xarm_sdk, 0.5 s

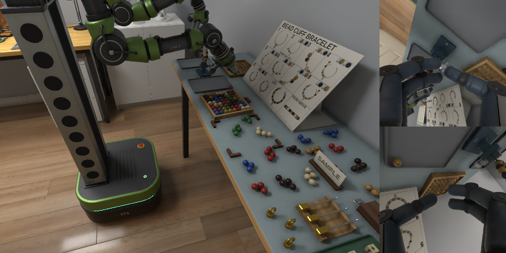R 597 -118 886, 36 66 -65, -58 71 40, 15, tips 0 -16 129, 12 15 131, -12 15 130. L 543 101 938, -12 -43 -89, 84 43 -32, 3, tips 0 11 130, 12 -11 131, -12 -7 130. Base. Camera 190 -990 1308, 20 75 -63, 97 -26 0
right.set_servo_cartesian([597.1, -118.3, 885.9, 148.5, 40.0, -162.4])
right.set_gripper_position(98)
right.move_thumb(0.0, -16.5, 129.0)
right.move_index(11.5, 15.5, 131.2)
right.move_middle(-11.5, 14.8, 130.1)
left.set_servo_cartesian([543.5, 100.5, 938.5, -160.2, 18.3, 123.3])
left.set_gripper_position(19)
left.move_thumb(0.0, 11.0, 130.0)
left.move_index(11.5, -11.0, 131.3)
left.move_middle(-11.5, -6.8, 129.7)
base.move(0.0, 0.0, 0.0)

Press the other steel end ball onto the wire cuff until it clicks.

right.set_servo_cartesian([597.5, -118.2, 885.6, 148.5, 40.0, -162.4])
right.set_gripper_position(96)
right.move_thumb(0.0, -16.0, 129.0)
right.move_index(11.5, 15.2, 131.1)
right.move_middle(-11.5, 14.7, 130.1)
left.set_servo_cartesian([526.5, 129.6, 850.3, -172.9, 5.4, 120.6])
left.set_gripper_position(0)
left.move_thumb(0.0, 8.1, 128.6)
left.move_index(11.5, -6.1, 129.2)
left.move_middle(-11.5, -6.3, 130.0)
base.move(0.1, 0.0, 0.0)
